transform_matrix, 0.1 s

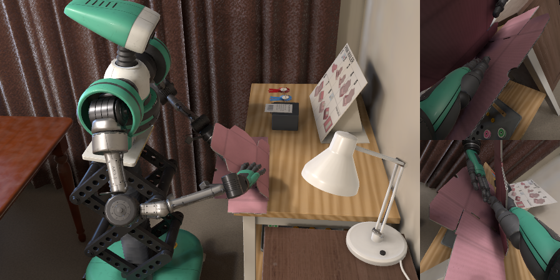R 460 -146 815, 21 30 -93, 8 94 32, 33, tips 56 104 74, 25 147 89, 4 156 100, -18 145 97, -39 120 88. L 378 53 759, 24 -18 -95, -82 49 -29, 29, tips 55 -104 74, 27 -143 97, 5 -154 101, -17 -145 97, -40 -123 86. Base. Camera 559 -1391 1798, -15 84 -52, 99 14 -5
right matrix: -0.975 0.082 0.205 0.460 0.142 0.943 0.301 -0.146 -0.169 0.323 -0.931 0.815; gripper: 0.033; thumb: 0.056 0.104 0.074; index: 0.025 0.147 0.089; middle: 0.004 0.156 0.100; ring: -0.018 0.145 0.097; little: -0.039 0.120 0.088
left matrix: -0.517 -0.823 0.237 0.378 -0.856 0.486 -0.179 0.053 0.032 -0.295 -0.955 0.759; gripper: 0.029; thumb: 0.055 -0.104 0.074; index: 0.027 -0.143 0.097; middle: 0.005 -0.154 0.101; ring: -0.017 -0.145 0.097; little: -0.040 -0.123 0.086
base: 0.000 0.000 0.000

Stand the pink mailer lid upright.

right matrix: -0.979 0.078 0.190 0.463 0.132 0.947 0.293 -0.147 -0.157 0.312 -0.937 0.815; gripper: 0.031; thumb: 0.054 0.105 0.074; index: 0.031 0.145 0.093; little: -0.040 0.123 0.085
left matrix: -0.514 -0.845 0.151 0.373 -0.857 0.496 -0.140 0.055 0.044 -0.201 -0.979 0.741; gripper: 0.014; index: 0.027 -0.139 0.102; middle: 0.005 -0.136 0.117; ring: -0.016 -0.133 0.108; little: -0.040 -0.122 0.086
